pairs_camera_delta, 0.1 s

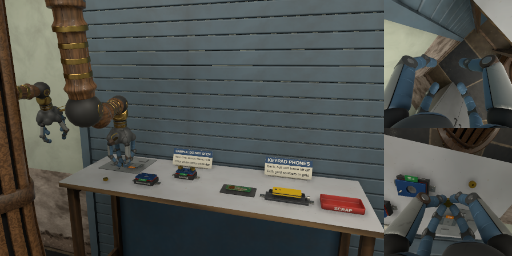R -326 164 1408, 0 95 30, -60 -24 76, 18, tips 0 -18 179, 19 0 178, 0 19 179, -19 0 179. L -741 34 1610, -5 77 64, 95 24 -21, 80, tips 0 50 179, 50 0 179, 0 -49 179, -50 0 178. Base. Camera 571, 0 -97 -23

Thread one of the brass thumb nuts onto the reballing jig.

R: position x=+29 y=+2 z=-22 rotation rx=-1.3 ry=-7.6 rz=-2.8 grip=-15 thumb thumb_x=+0 thumb_y=+12 thumb_z=-7 index index_x=-16 index_y=-1 index_z=-9 middle middle_x=+0 middle_y=-19 middle_z=-11 ring ring_x=+19 ring_y=+1 ring_z=-11 | L: position x=+0 y=+0 z=+0 grip=+1 thumb thumb_x=+0 thumb_y=+0 thumb_z=+0 index index_x=+0 index_y=+0 index_z=+0 middle middle_x=+0 middle_y=+0 middle_z=+0 ring ring_x=+1 ring_y=+0 ring_z=+0
